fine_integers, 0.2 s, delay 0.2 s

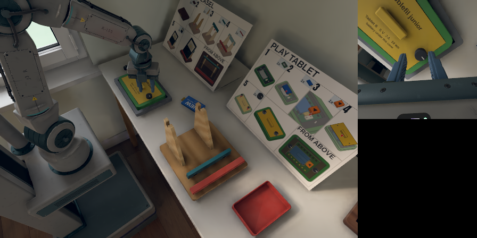R 429 28 832, -1 0 -100, 77 -63 -1, 38. Camera 173 -568 1473, 34 49 -80, 81 -58 -2
42874,2786,83159,-28353,-13399,130,3782

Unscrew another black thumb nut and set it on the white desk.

42778,1773,82951,-28871,-12430,59,3782
